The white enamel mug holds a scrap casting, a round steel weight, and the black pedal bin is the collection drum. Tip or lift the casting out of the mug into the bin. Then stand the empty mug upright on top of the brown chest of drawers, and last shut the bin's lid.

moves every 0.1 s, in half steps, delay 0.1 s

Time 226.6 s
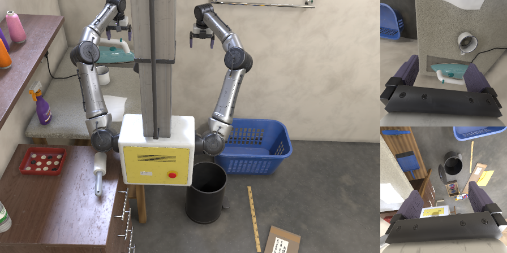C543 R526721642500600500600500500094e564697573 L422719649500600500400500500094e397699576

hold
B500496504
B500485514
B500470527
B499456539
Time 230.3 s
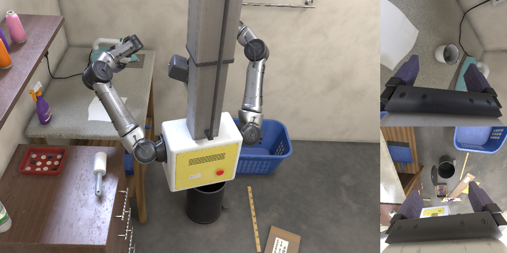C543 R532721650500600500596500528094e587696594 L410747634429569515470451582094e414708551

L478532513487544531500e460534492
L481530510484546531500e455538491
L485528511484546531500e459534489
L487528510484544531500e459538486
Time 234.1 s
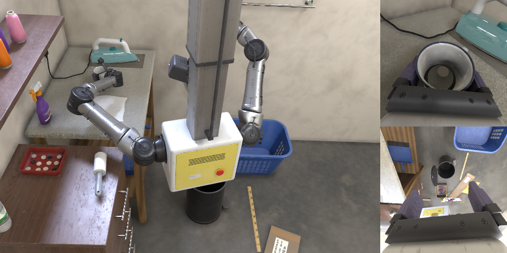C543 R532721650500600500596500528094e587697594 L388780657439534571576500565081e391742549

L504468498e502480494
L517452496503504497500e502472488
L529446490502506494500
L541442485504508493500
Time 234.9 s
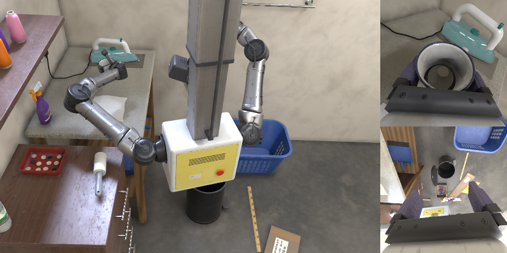C543 R532721650500600500596500528094e587697594 L401763652449538578581491557081e390733544

L510492498
hold
hold
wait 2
L499496502
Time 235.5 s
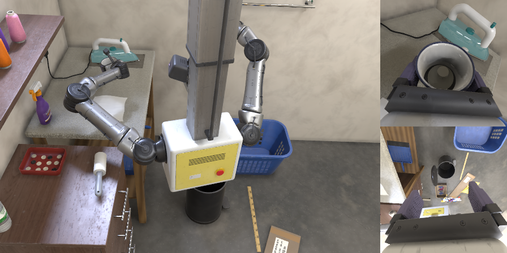C543 R532721650500600500596500528094e587697594 L404761651451538578582490557081e390732543

L497496503
hold
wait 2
B499499501
B498493505
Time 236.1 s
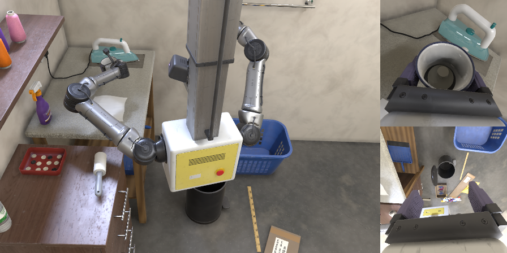C543 R532721650500600500596500528094e587697594 L403761651451538578582490557081e390732543

B496484511
B492474518
B489466524
B487459528
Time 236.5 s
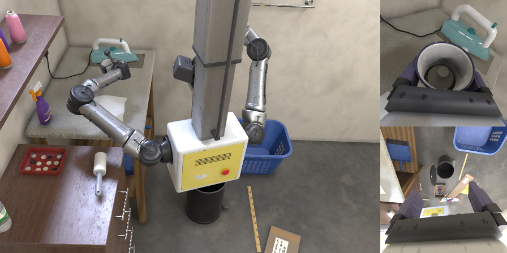C543 R534721650500600500595500532094e590697595 L405761647447538576580490560081e396732539

B484453533
B481448537
B478443541
B474440543
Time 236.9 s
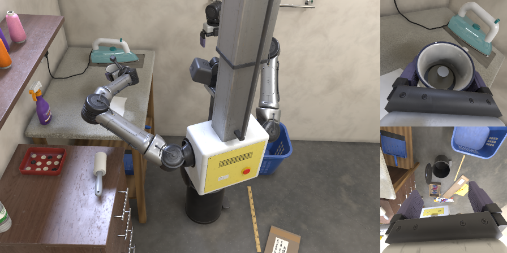C543 R541721649500600500591500541094e602697601 L414761633440538570573490568081e414732525

B471438545
L501500498 B468438545
B466439546
B465441545
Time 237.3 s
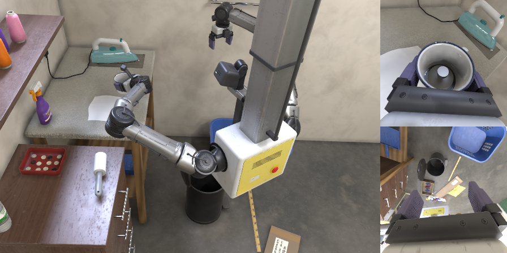C543 R552721646500600500585500553094e618697607 L428761612431538562563490577081e442732507

B464445544
B464450541
B466454538
B468460534
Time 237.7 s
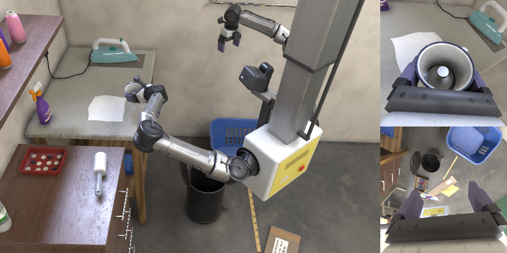C543 R562721640500600500577500564094e633697610 L444761591424538552553490584081e471732488

B471466530
B476472525
B481479520
B486486514
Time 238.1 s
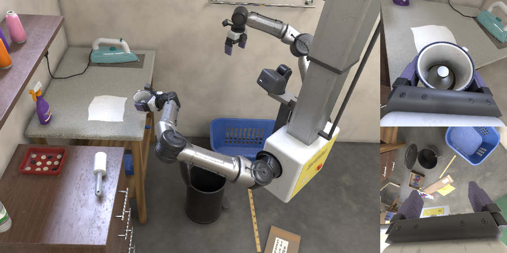C543 R569721636500600500572500570094e643697612 L456762576420538545545490589081e493732476

L494494500 B492492507
hold
hold
hold
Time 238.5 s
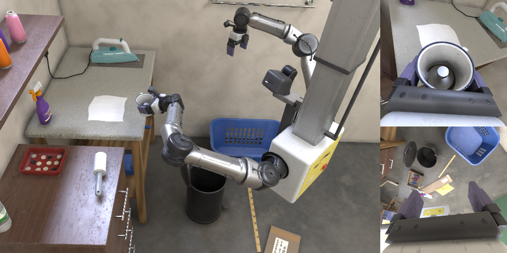C543 R571721634500600500570500571094e646697613 L458761573419538544544490589081e500732472

hold
hold
hold
hold
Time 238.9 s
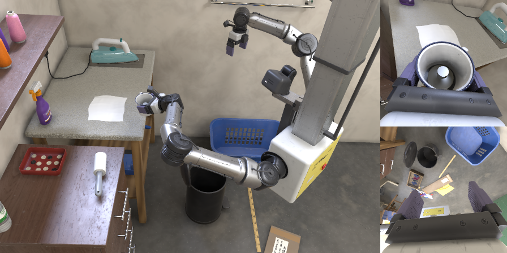C543 R571721635500600500570500571094e646697613 L458761573419538544544490589081e500732472

hold
hold
hold
L521520502501504496500
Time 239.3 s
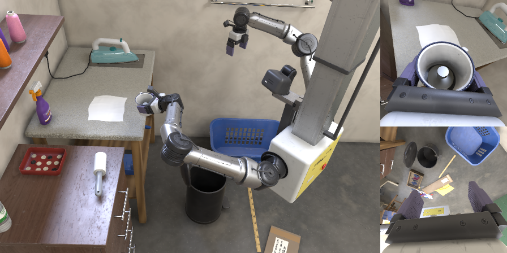C543 R570721635500600500570500571094e646697613 L458761573419538544544490589081e500732472

L543542505499508492500
L561562505499510489500
L573572507500512484500
L582582509500512482500
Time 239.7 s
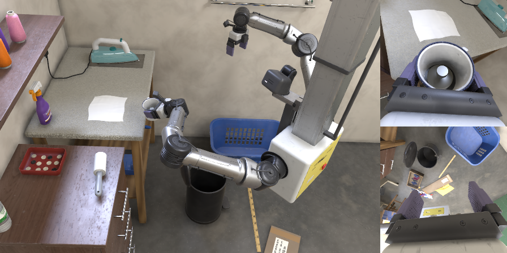C543 R571721635500600500570500571094e646697613 L468771574424544548548487587081e499735472

L584586508500514482500e493526515
L587588508499514483500e493528518
L587588508499514483500e492532522
L587586508500514482500e492536525
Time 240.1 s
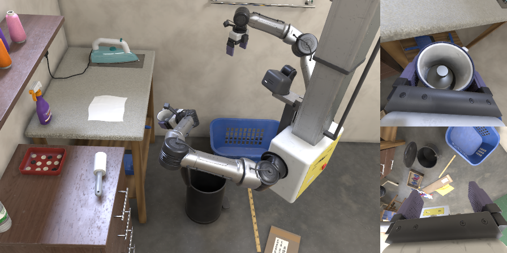C543 R570721635500600500570500571094e646697613 L487791576436553555554481582081e497741474

L586586507500514482500e494542529
L586588507500516482500e495544530
L587586508500516482500
L586586507500514482500
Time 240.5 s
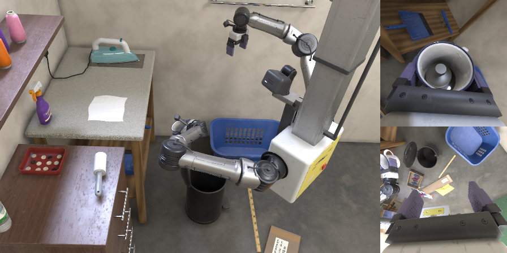C543 R571721635500600500570500571094e646697613 L505810578450561562560473575081e495750481

L586588507500512479500
L586588507501510477500
L586588507501508474500
L584590508501506474500
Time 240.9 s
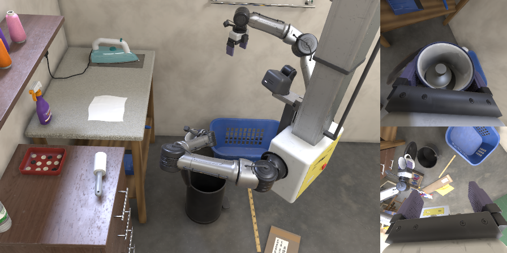C543 R570721635500600500570500571094e646697613 L524829580466567566561462570081e495763489

L582590509500506472500e514572536
L582590509500506472500
L580590507500504472500
L580590507500504472500
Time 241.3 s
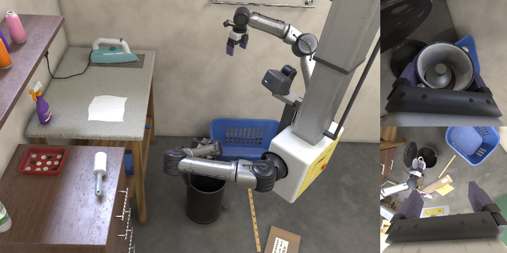C543 R570721635500600500570500571094e646697613 L542849583483572567554450568081e498779497

L582588509502504470500
L580588507502504470500
L577584508502504470500
L562570507503502469500
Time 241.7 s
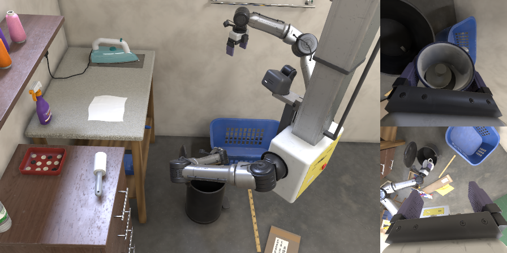C543 R571721635500600500570500571094e646697613 L559869585500573568544439566081e505799501

L545556506504498464500
L522534505507494461500
L505518504506492458500
L490504505509488455500
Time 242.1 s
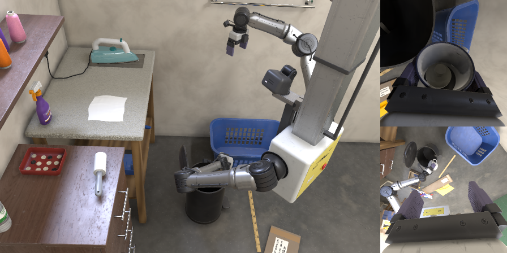C543 R571721635500600500570500571094e646697613 L568880587518568572524427563081e511814498

L483498504509486452500
L483496504509486452500
L483496504509486455500
L483498504512486455500
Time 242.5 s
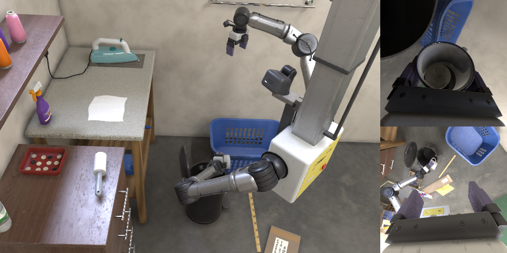C543 R570721635500600500570500571094e646697613 L566880588531554578491420559081e513821488

L482500503512484455500
L482504500513484456500
L480506499516482456500
L480508496518482457500
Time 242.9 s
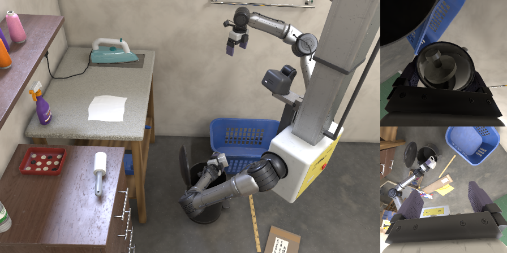C543 R570721635500600500570500571094e646697613 L562881588537534587459423548081e519830479

L480510496516482459500
L481510497515482460500
L481510497514482462500
L484508497511486468500
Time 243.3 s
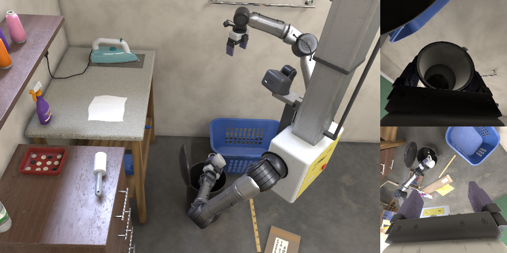C543 R570721635500600500570500571094e646697613 L557883587532512594431435532081e531841471

L488506498511488475500
L491504498506492487500
L497500500
hold
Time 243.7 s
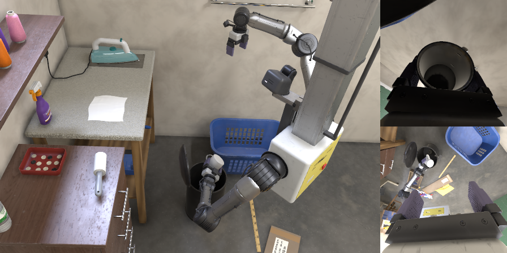C543 R571721635500600500570500571094e646697613 L555884587526502597420444522081e537846470

hold
hold
hold
L503500500
hold
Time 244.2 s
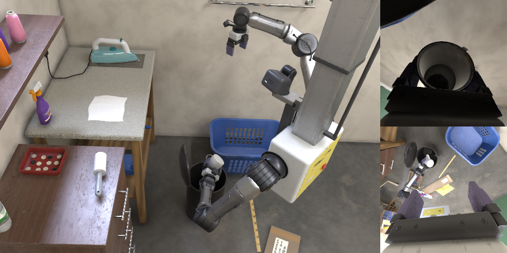C543 R570721635500600500570500571094e646697613 L555884587526502597420444522081e537846470

L502500501500500497500
hold
hold
L498480477500504506500
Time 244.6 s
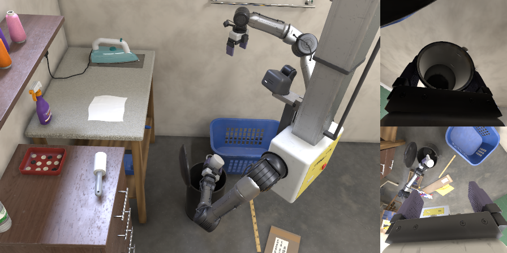C543 R570721635500600500570500571094e646697613 L556884587526502597419445522081e538846470

L496458455501506511500
L493440434501506514500
L493430424503508515500
L494422417501510517500
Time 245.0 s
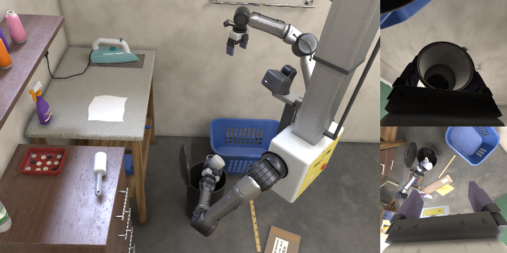C543 R570721635500600500570500571094e646697613 L555876579528504596424440525081e533842460

L496420415503510518500
L495418412503510518500
L495418412502510520500
L494416411502510520500
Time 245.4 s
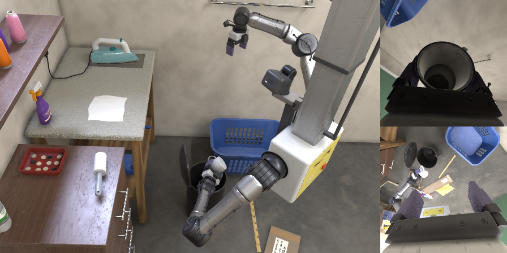C543 R570721635500600500570500571094e646697613 L554859560534507594435430529081e524829441

L494418411503510518500
L488420414502510520500
L480422418500508521500
L465424421501506524500
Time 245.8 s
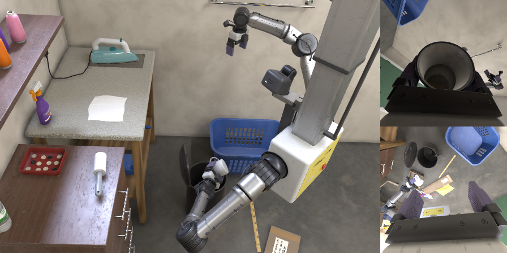C543 R570721635500600500570500571094e646697613 L553842541539513591448421533081e517808424

L451430425501504527500
L434434429498502530500
L426436433497502531500
L422436434499500533500
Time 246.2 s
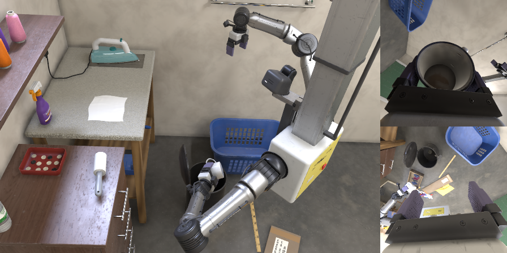C543 R570721635500600500570500571094e646697613 L544826524538522590466413536081e516779410

L419436435500500534500
L419438435499500533500e548378467
L420438433497500534500
L422438434497498534500
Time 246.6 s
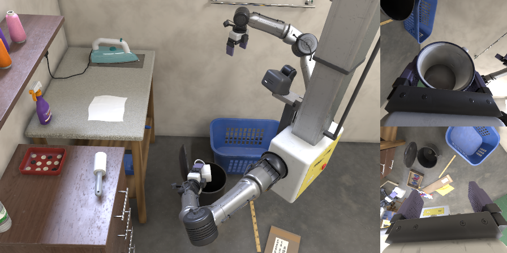C543 R570721635500600500570500571094e646697613 L527813509531533589489408538081e524750403

L421438436499498533500
L419438435499500533500
L419436435499500533500
L419436435499500533500
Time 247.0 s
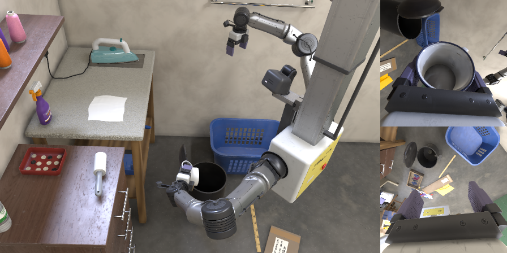C543 R570721635500600500570500571094e646697613 L510799495521542588513409540081e537731399

L419438435497498534500
L419440435497498534500
L416442435496498533500
L409450437493494536500
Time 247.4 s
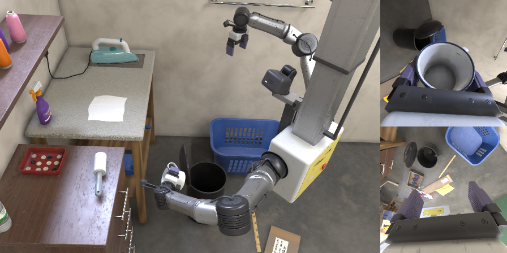C543 R570721635500600500570500571094e646697613 L493786480509548587535416542081e546724397

L402460439492490538500
L396474441491486539500e494504500
L390484441489482541500e486508504
L387488442488480542500
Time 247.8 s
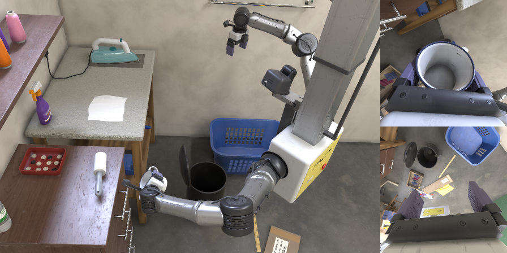C543 R570721635500600500570500571094e646696613 L473777466490554584553432550081e548723397

L386490443488478542500
L383490443488478542500
L383490443487476544500
L384490442485476542500
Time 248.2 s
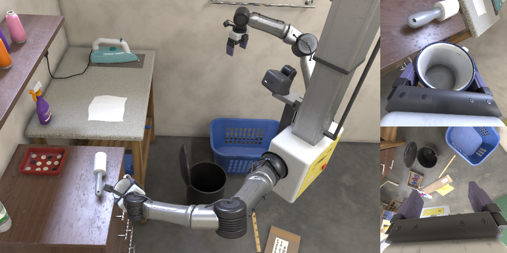C543 R570721635500600500570500571094e646697613 L449774452462554575562455564081e543728397

L386488440486478541500
L389490443488478542500
L393494447489480541500
L411506457490482533500
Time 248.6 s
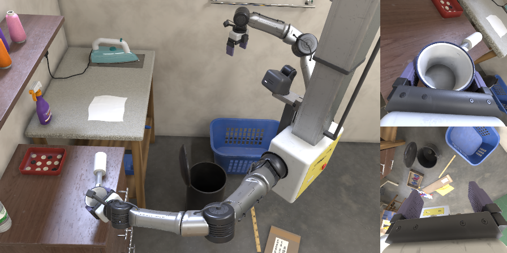C543 R570721635500600500570500571094e646697613 L425771439435545561561482578081e535737398

L432518466492486525500
L457534480494490516500
L478544492498494509500
L491544498
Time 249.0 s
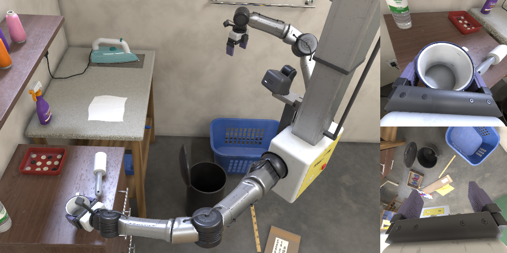C543 R570721635500600500570500571094e646697613 L410774431422535551555499584081e527749400

L497538500
L499522502
L499508502
L500500500499500502500
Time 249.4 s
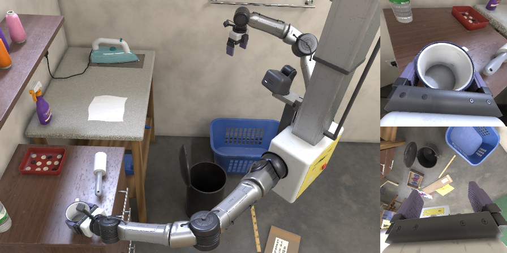C543 R571721635500600500570500571094e646697613 L409782430421534551554499584081e526753401

hold
hold
hold
L498504499
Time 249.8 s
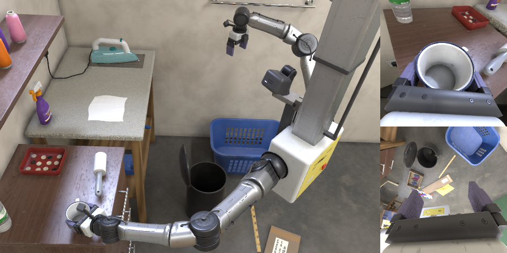C543 R571721635500600500570500571094e646697613 L409782430421534550554500584081e526753400

L498508499
L500510500
L500510500
L500512500
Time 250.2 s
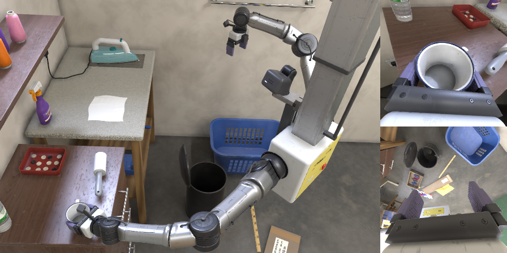C543 R570721635500600500570500571094e646697613 L409784430421534550554500584081e526754400

L500512500
L500500500
hold
hold
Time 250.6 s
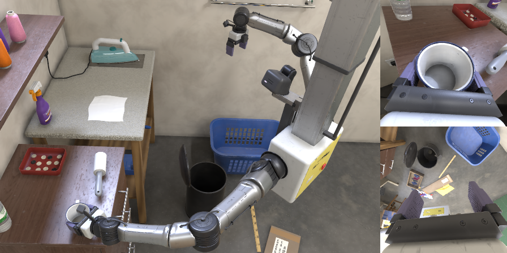C543 R570721635500600500570500571094e646697613 L409784430421534550554500584081e526754400

hold
hold
hold
L499500502500500500513
hold
